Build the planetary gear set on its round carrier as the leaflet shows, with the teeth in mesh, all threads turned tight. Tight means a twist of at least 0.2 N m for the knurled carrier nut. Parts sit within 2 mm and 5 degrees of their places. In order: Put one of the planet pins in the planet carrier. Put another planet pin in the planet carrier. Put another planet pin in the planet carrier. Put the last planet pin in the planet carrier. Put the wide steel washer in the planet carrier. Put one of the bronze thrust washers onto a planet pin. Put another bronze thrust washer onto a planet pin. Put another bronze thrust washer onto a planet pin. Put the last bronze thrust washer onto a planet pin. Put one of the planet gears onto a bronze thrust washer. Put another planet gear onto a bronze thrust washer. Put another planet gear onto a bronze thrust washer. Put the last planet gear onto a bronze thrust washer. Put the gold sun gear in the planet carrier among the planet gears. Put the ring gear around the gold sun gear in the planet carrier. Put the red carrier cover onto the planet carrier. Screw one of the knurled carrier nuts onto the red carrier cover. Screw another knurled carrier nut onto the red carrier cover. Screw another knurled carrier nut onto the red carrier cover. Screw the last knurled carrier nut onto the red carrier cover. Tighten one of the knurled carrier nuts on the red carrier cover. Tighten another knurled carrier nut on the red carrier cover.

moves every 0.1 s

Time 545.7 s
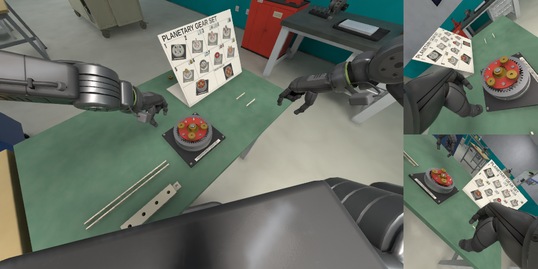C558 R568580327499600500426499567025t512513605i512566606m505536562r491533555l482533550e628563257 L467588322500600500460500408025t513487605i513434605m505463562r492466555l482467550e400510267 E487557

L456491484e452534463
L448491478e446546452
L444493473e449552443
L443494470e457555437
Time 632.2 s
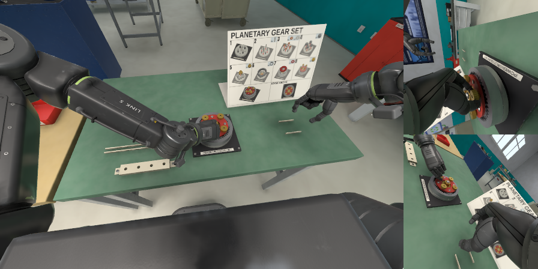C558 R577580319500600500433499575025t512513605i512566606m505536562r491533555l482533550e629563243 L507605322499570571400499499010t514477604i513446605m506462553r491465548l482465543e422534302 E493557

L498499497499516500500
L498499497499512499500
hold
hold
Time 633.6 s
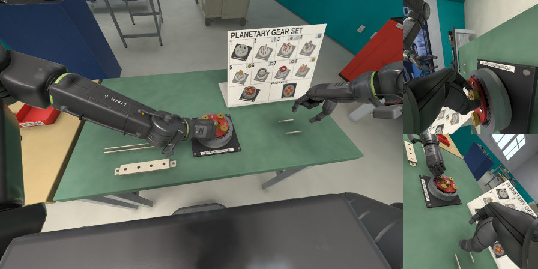C558 R577580319500600500433500575025t512513605i512566606m505536562r491533555l482533550e629563243 L507605322517571569403500524010t514476604i513446605m506462553r491464547l482465543e415532299 E493557

L499499496500506500500
L498499496500510500500
L498499496500509500500
hold
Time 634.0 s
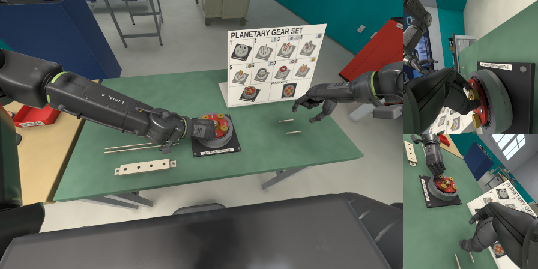C558 R577580319500600500433500575025t512513605i512566606m505536562r491533555l482533550e629563243 L507605322522570567405499532010t514476604i513445605m506462553r491464547l482464543e414532298 E493557

hold
hold
L499499498500500500500
hold
L499499498t500471488r500499500
hold
L499499499500500500500
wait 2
Lt499472488i506532483
L499499499
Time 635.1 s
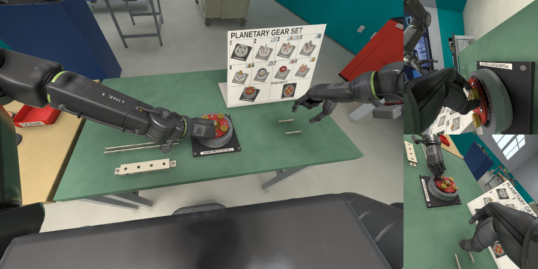C558 R577580319500600500433499575025t512513605i512566606m505536562r491533555l482533550e629563244 L507605323522570568405499532009t514476604i513446605m506462553r491464547l482464543e414532298 E493557

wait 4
Lt499484495i503519493
Lt500498500i500502500
Lt500501500i500499500
Lt500501500i500499500
Lt500501499i501499499
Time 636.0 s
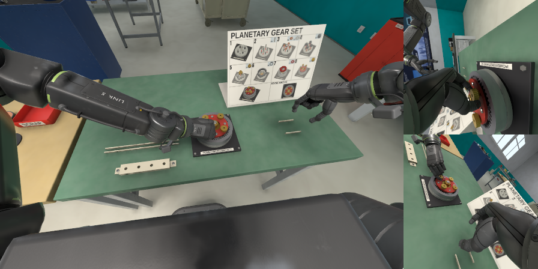C558 R577580319500600500433499575025t512513605i512566606m505536562r491533555l482533550e630563244 L507605323522570568405499532013t514478604i513443606m506462553r491464547l482464543e414532298 E493557

Lt500502500i501499500
Lt499505500i500496500m500501503r500500501l500501501
Li500496500m500501506r500502505l501502503
Lt499503500i499498499m500502506r500501503l500501503
Lm500500506r500502505l500501505
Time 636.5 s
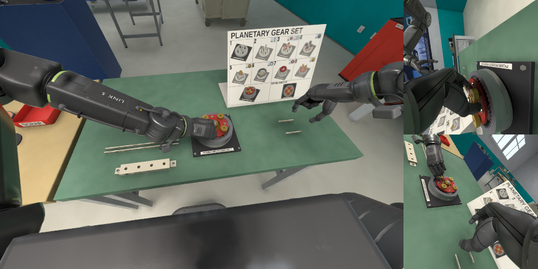C558 R577580319500600500433499575025t512513605i512566606m505536562r491533555l482533550e630563244 L507605323522570568405499532018t513482604i513439605m506463558r492465550l482466545e414532298 E493557

Lr500500503l500501504
Lm500500503l500500502
Lr500500502l500500501
Li500500501l500500501
hold
Lr500500501
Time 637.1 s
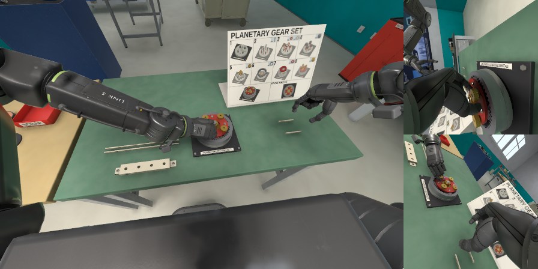C558 R577580319500600500433499575025t512513605i512566606m505536562r491533555l482533550e630563244 L507605323522570568405499532018t513482604i512439606m506464562r492466554l482467549e414532298 E493557

L499500498500497500500l501500501
L500500495500491499500
L501500494499485499500
L502499495500481499500
